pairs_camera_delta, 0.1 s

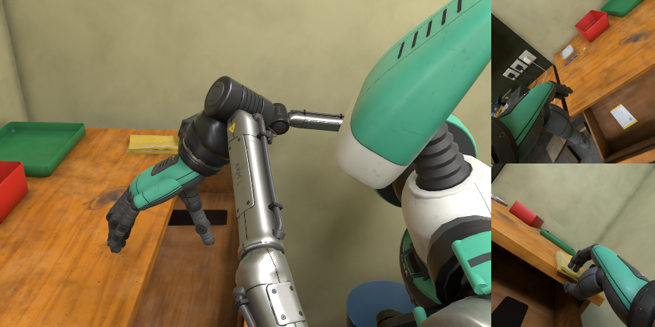R -133 -43 1200, -71 63 31, -71 -63 -33, 29, tips 15 25 125, 24 69 125, 6 69 125, -10 40 66, -22 40 59. L -110 99 676, 0 89 46, 100 3 -5, 96, tips 15 12 123, 21 -106 124, 4 -106 125, -13 -107 122, -28 -104 102. Camera 684, 0 -89 -46

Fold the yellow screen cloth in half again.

R: position x=+1 y=-1 z=+0 rotation rx=+0.1 ry=+0.0 rz=+0.0 grip=-10 thumb thumb_x=+0 thumb_y=+5 thumb_z=+0 index index_x=+0 index_y=-4 index_z=+0 middle middle_x=+0 middle_y=-5 middle_z=+0 ring ring_x=+0 ring_y=+0 ring_z=-1 little little_x=+0 little_y=+0 little_z=+0 | L: position x=+0 y=+0 z=+0
